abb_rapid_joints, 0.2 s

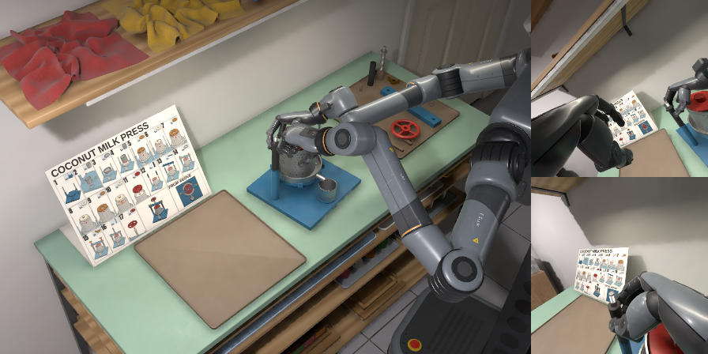R joints 60 9 -63 73 23 -38 98, 637 255 1002, 1 74 -68, 100 4 6, 14, tips 17 30 124, 25 62 124, 6 60 124, -14 43 56. L joints -25 71 39 137 61 -62 33, 489 399 1162, 34 0 -94, -94 0 -34, 24, tips 17 -18 124, 26 -74 125, 6 -44 75, -13 -40 66. Torso joints 684. Base. Camera -144 1377 2236, 42 -57 -70, -81 -59 0
T_ROB_R: MoveAbsJ [59.6,8.8,-63.0,73.1,22.8,-38.5,98.2], vmax, fine, tool0;
T_ROB_R: g_MoveTo 14.2;
T_ROB_R: Set_thumb [16.9,30.4,123.5];
T_ROB_R: Set_index [24.9,62.2,123.9];
T_ROB_R: Set_middle [5.6,60.2,123.9];
T_ROB_R: Set_ring [-13.5,42.5,56.2];
T_ROB_L: MoveAbsJ [-24.6,71.5,39.0,137.3,61.1,-61.7,32.5], vmax, fine, tool0;
T_ROB_L: g_MoveTo 24.0;
T_ROB_L: Set_thumb [16.7,-18.4,123.6];
T_ROB_L: Set_index [26.0,-73.9,124.8];
T_ROB_L: Set_middle [5.6,-43.9,74.9];
T_ROB_L: Set_ring [-13.1,-40.4,66.4];
Set_torso [683.9];
Set_base [0.0,0.0,0.0];

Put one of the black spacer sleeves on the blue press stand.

T_ROB_R: MoveAbsJ [59.3,8.9,-63.5,72.9,22.3,-37.9,98.7], vmax, fine, tool0;
T_ROB_R: g_MoveTo 0.2;
T_ROB_R: Set_thumb [18.0,47.9,118.3];
T_ROB_R: Set_index [23.9,53.7,121.5];
T_ROB_R: Set_middle [5.6,49.3,118.3];
T_ROB_R: Set_ring [-13.4,42.6,56.1];
T_ROB_L: g_MoveTo 24.5;
T_ROB_L: Set_thumb [16.8,-17.8,123.6];
T_ROB_L: Set_index [25.4,-73.5,124.8];
T_ROB_L: Set_middle [5.6,-43.9,75.0];
T_ROB_L: Set_ring [-13.2,-40.4,66.5];
